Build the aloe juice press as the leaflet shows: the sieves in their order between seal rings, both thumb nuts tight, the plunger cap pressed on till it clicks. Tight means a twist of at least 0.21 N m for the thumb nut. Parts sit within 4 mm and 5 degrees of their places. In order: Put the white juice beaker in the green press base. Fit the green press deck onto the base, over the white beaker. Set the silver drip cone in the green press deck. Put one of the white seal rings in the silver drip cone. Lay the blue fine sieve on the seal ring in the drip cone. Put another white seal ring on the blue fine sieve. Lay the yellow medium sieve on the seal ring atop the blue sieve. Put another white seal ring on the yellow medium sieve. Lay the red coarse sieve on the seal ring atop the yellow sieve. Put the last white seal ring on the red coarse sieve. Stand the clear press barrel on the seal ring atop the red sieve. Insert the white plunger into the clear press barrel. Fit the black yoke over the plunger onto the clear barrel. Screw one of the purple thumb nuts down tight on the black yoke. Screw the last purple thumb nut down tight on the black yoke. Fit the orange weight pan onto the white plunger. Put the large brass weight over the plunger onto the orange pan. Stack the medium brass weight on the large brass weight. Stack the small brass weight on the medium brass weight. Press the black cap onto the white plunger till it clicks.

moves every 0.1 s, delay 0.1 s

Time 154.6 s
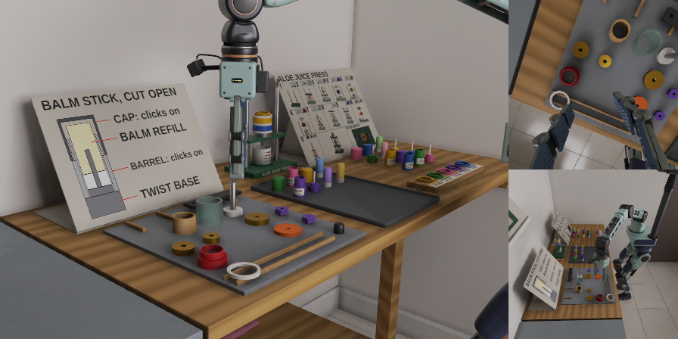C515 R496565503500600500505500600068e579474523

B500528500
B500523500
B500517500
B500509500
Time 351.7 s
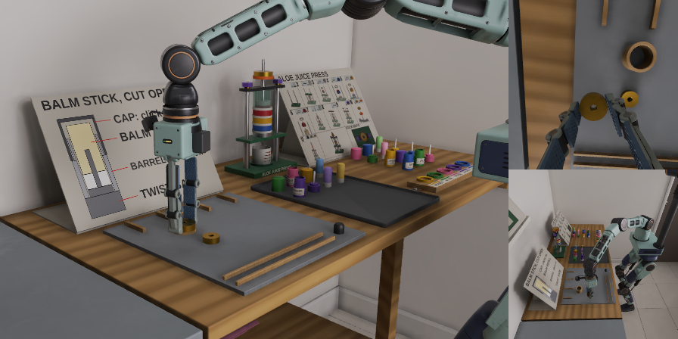C515 R472590503500600500539500592043e552486516

R506458525500500500500
R507456530
R509456533
R509459534
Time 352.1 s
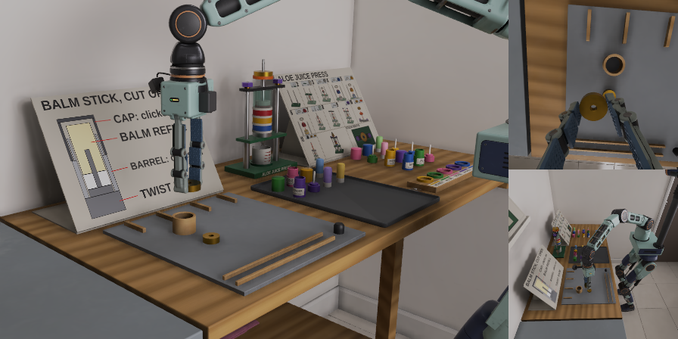C515 R474572513499600500539500592043e557473522

R509459536
R508460536
R508460537
R509463537
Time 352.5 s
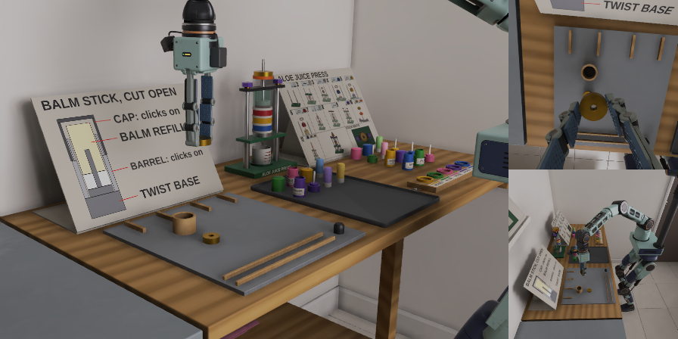C515 R478554529500600500539500592043e564464530

R510462539
R510463539e511493517
R509463540
R509465541
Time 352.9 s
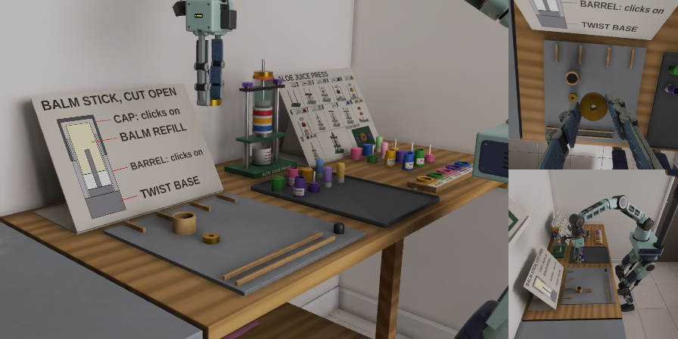C515 R482537546500600500539500592043e569459536

R510466541
R510469542
R510471542
R510480539
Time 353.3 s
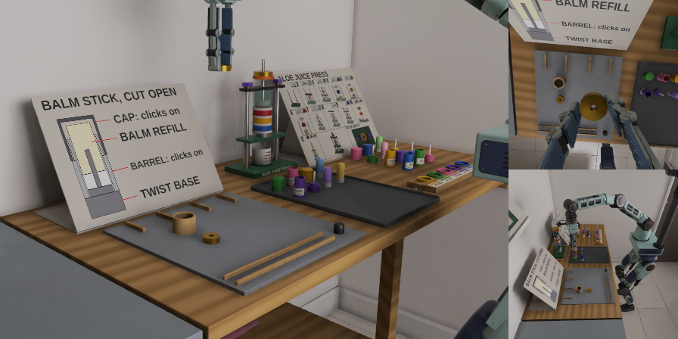C515 R486522564500600500539500592043e571460542

R508489532
R505500521
R502507511
R501506504
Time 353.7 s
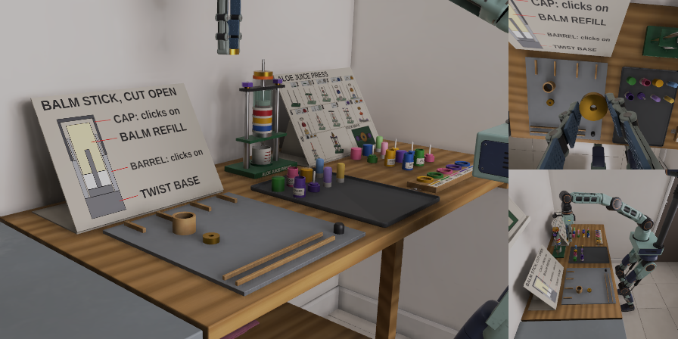C515 R490517578500600500539500592043e570465547

hold
R500499500
hold
hold
